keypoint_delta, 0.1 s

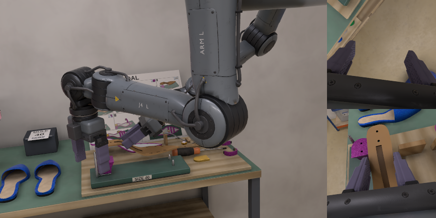R -148 391 1107, -83 54 -14, -17 -1 99, 45. L -209 352 856, 0 100 7, 71 5 -70, 94. Base. Camera 504, -2 25 97, 100 7 0

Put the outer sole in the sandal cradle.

R498500480501501503502502495 B500500500
